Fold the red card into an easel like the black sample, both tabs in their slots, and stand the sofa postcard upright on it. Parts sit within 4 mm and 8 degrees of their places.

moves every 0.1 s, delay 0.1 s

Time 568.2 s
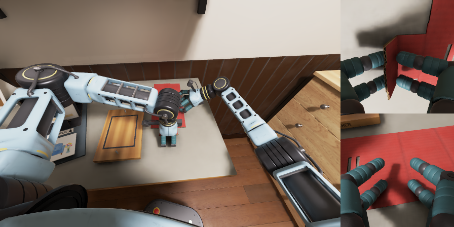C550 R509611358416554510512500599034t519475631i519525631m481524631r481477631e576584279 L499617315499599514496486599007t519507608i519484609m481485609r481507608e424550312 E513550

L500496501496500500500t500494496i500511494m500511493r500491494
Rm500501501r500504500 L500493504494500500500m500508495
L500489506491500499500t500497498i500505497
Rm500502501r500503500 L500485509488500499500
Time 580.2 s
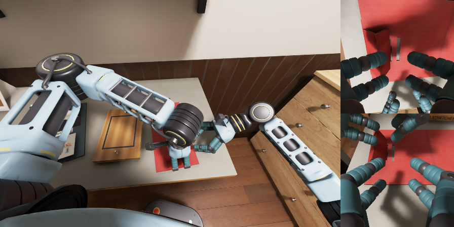C550 R525605302418555483480500598034t519475631i519525631m481526631r481475631e607594247 L505606298497599514481486597022t519519609i519481609m481480609r481520609e432546313 E513550

R489502497 L485496568491500498500
R486503496 L485496568491500498500
R485504496 L485497568491500498500
R485506496 L486496569492500498500
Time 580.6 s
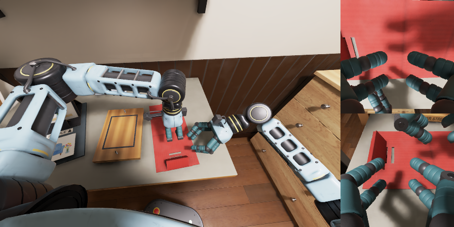C550 R522606301418555483480500598034t519475631i519525631m481526631r481475631e606595248 L501605320499600503480497598023t519520609i519481609m481480609r481520609e424548311 E513550

R486507496 L486497568492500498500
R489507497 L486498566492500498500
R492506497 L487501561493500499500
R496504498 L489504554495500499500
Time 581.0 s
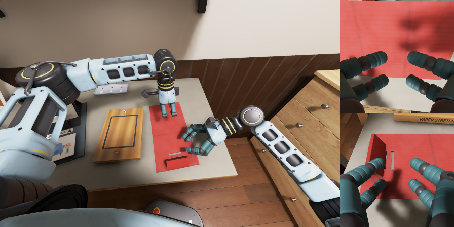C550 R518608301418555483480500598034t519475631i519525631m481526631r481475631e605596248 L496604341502600492481508598023t519520609i519481609m481480609r481520609e427550312 E513550

L491508545
L493512538
L494513530
L496510519
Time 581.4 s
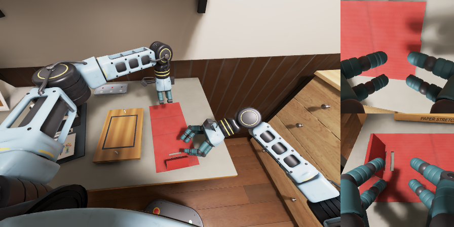C550 R517609300418555483480500598034t519475631i519525631m481526631r481475631e604596248 L493606356503599488481513597023t519520609i519481609m481480609r481520609e434552313 E513550

hold
hold
hold
hold
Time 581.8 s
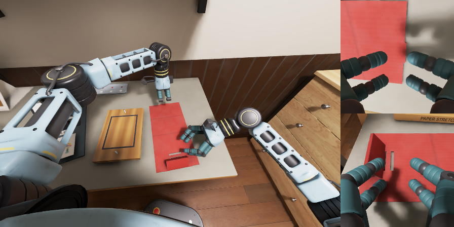C550 R517609300418555483480500598034t519475631i519525631m481526631r481475631e604596248 L492608360502599488481512597023t519520609i519481609m481480609r481520609e435552314 E513550

R500502501500501500500 L501507500496500499500
R500505504 L502514502492500499500
R500507504499501500500 L502520502490500498500
R501509502 L502522501490500498500
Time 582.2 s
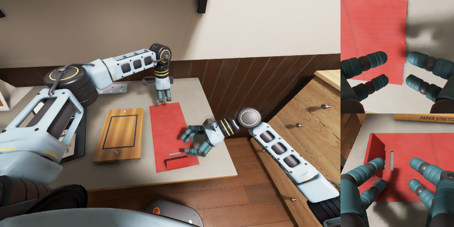C550 R517610301418555484481500598034t519475631i519525631m481526631r481475631e604597248 L493611361503599483481517597023t519520609i519481609m481480609r481520609e439554314 E513550

R500508500 L500523499
R500510499 L500521498
L501516496
L501509495
